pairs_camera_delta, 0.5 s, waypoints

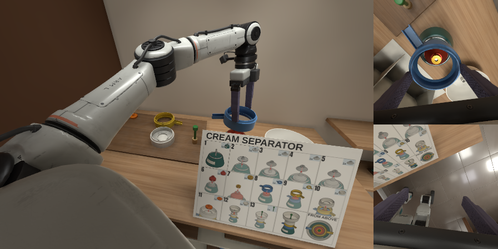R 361 180 167, 0 80 61, 73 42 -55, 128. L 220 -52 550, 15 85 50, 65 -46 60, 115. Base. Head 43 38. Camera 539, 0 -79 -61

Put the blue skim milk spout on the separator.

R: position x=+0 y=+0 z=+0 | L: position x=+7 y=+11 z=+8 rotation rx=+0.0 ry=-1.9 rz=-1.5 grip=-14 | base forward=+0 left=+0 turn_left=+0.0 | head pan=-0.1 tilt=+0.0
